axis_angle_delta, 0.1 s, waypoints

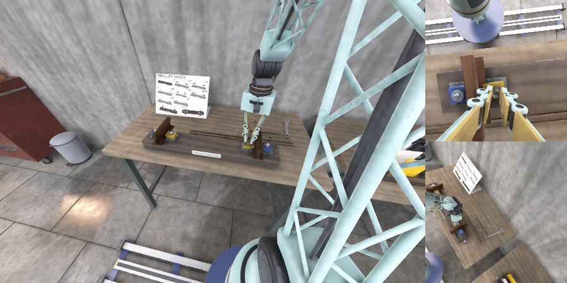R 514 -180 134, 0 0 -100, 71 70 0, 18. Base. Head -20 42. Camera 59 182 597, 70 -25 -66, -34 -94 0

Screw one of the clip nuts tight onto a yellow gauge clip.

position: 0.0 0.0 0.0; rotation: 0.00 0.00 -1.00 29.7; gripper: 0.0
base: 0.0 0.0 0.0
head: 0.6 -0.1
